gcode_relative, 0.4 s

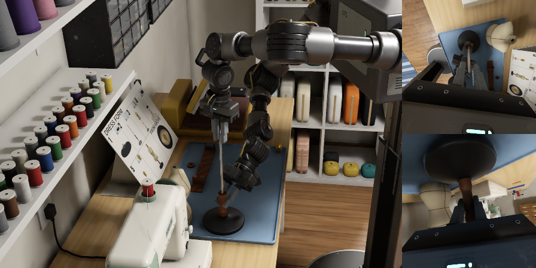R 579 79 89, 69 49 -54, -58 82 0, 21. L 578 78 329, 0 0 -100, 67 -74 0, 17. Base. Camera 904 1485 1167, -16 -85 -50, -98 21 -5

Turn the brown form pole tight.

T1 G91 G1 X0.2 Y-0.1 Z0.0 A0.0 B0.0 C-9.4 S0.0
T2 G91 G1 X0.6 Y-0.2 Z-0.3 A-0.2 B0.0 C49.3 S17.4
